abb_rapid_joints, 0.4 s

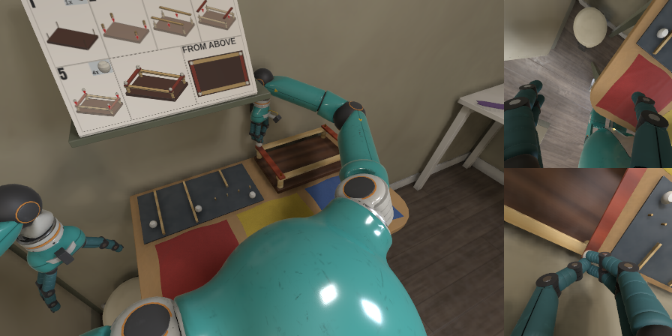R joints 98 71 -52 84 -89 101 105, 580 -299 119, 1 4 -100, -36 93 4, 0, tips 0 -5 145, 12 5 146, -12 4 146. L joints 105 114 -54 134 -61 94 -20, 332 330 184, 0 -1 -100, 34 -94 1, 126, tips 0 75 145, 12 -74 147, -12 -74 147. Torso joints 378. Base. Camera -74 147 719, 61 -38 -69, -55 -84 -3
T_ROB_R: MoveAbsJ [98.4,70.7,-52.2,83.9,-88.8,100.9,105.4], vmax, fine, tool0;
T_ROB_R: g_MoveTo 0.0;
T_ROB_R: Set_thumb [0.0,-4.7,144.5];
T_ROB_R: Set_index [11.5,4.8,145.7];
T_ROB_R: Set_middle [-11.5,4.5,146.0];
T_ROB_L: MoveAbsJ [104.6,114.2,-54.4,134.2,-61.2,94.1,-20.3], vmax, fine, tool0;
T_ROB_L: g_MoveTo 126.1;
T_ROB_L: Set_thumb [0.0,75.1,145.4];
T_ROB_L: Set_index [11.5,-74.1,146.5];
T_ROB_L: Set_middle [-11.5,-74.1,146.5];
Set_torso [377.6];
Set_base [0.0,0.0,0.0];

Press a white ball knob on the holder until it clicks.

T_ROB_R: MoveAbsJ [98.2,70.6,-52.3,84.2,-88.8,100.7,105.7], vmax, fine, tool0;
T_ROB_R: Set_thumb [0.0,-3.3,144.2];
T_ROB_R: Set_index [11.5,4.5,146.1];
T_ROB_R: Set_middle [-11.5,4.0,146.2];
Set_base [0.1,0.0,0.0];
